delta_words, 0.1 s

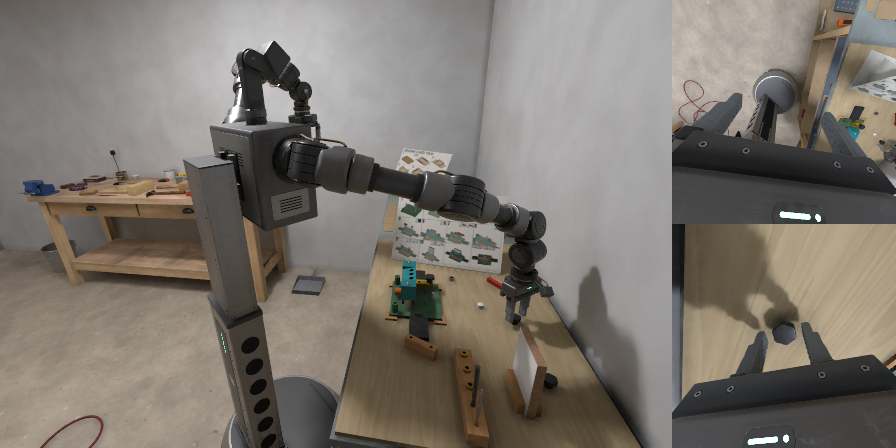R 504 647 815, 0 100 0, -90 0 -44, 48. L -141 202 1417, 0 100 0, 94 0 -34, 110. Base. Camera 691, -2 37 93, 100 5 0

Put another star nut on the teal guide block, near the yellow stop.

R left 1 down 6 tipaway 0 close 3 L right 0 B500500500
